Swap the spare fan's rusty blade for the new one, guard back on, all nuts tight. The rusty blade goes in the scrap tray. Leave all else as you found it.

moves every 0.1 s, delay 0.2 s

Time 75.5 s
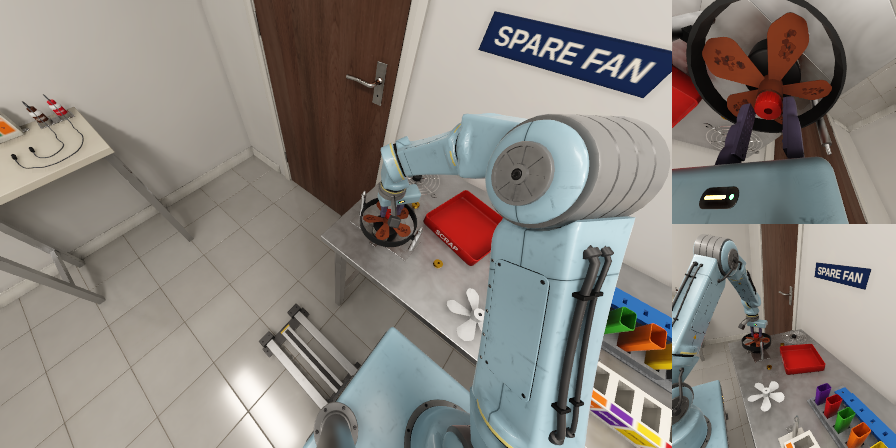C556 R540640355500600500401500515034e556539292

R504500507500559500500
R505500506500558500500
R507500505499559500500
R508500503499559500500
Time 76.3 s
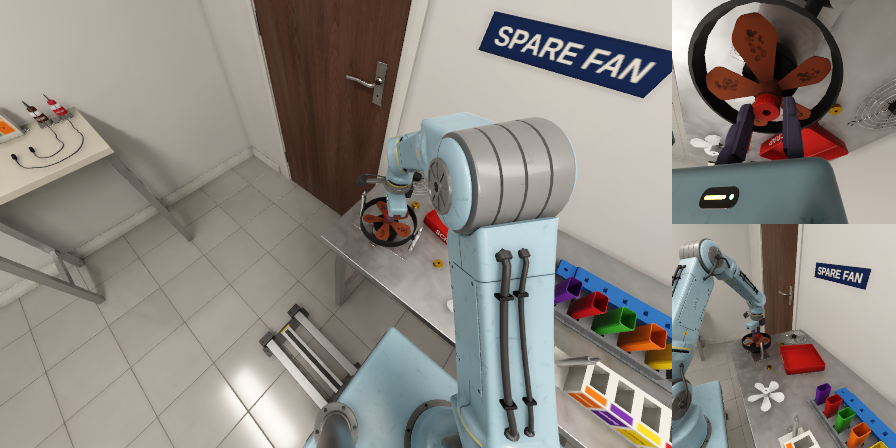C556 R545640358500600500519500598034e541541292

R500500497500502500500
R497500500501476500500
R495500502501452500500
R495500501501442500500
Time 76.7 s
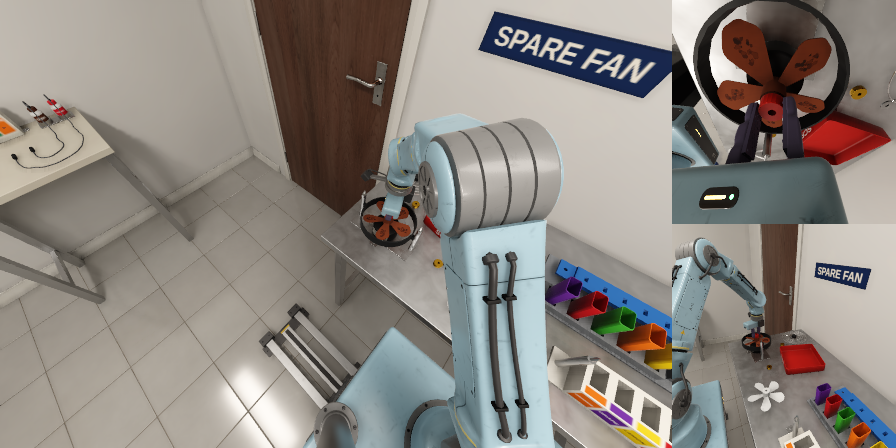C556 R545640357500600499521501598025e540541292

R495500500501440500500
R495500499501439500500
R496500498501440500500
R497500497501438501500
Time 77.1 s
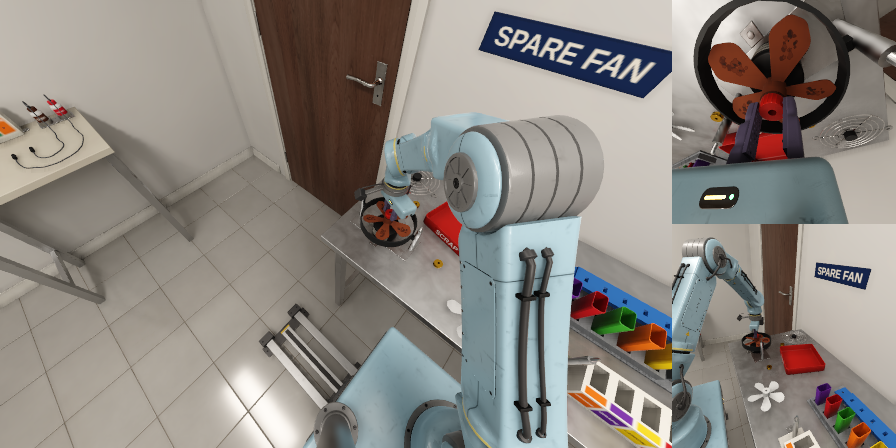C556 R542640356501600499431501572025e548539292

R498500497501440501500
R499500496501440501500
R500500496501439501500
R502500496501439501500
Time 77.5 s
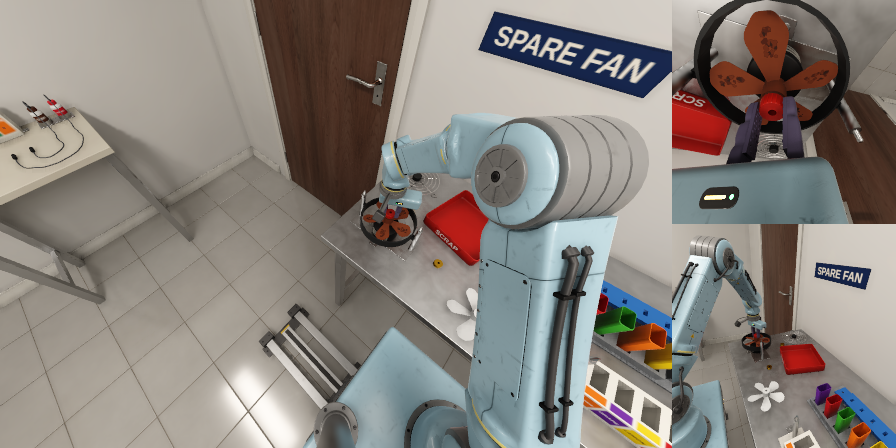C556 R542640354501600499400501491025e556539292

R503500497501440501500
R504500498501441501500
R504500498501441501500
R505500500501442501500
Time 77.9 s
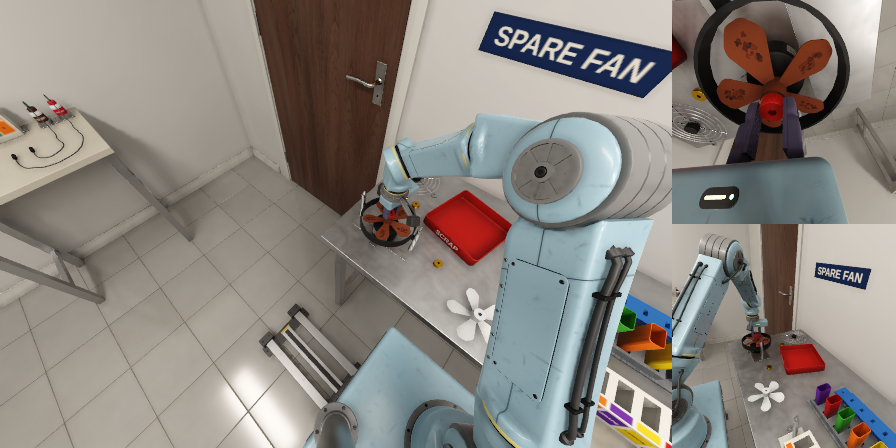C556 R543640352501600499443500418025e564539292

R505500500500442501500
R505500502500442501500
R505500502500444501500
R504500503500445501500
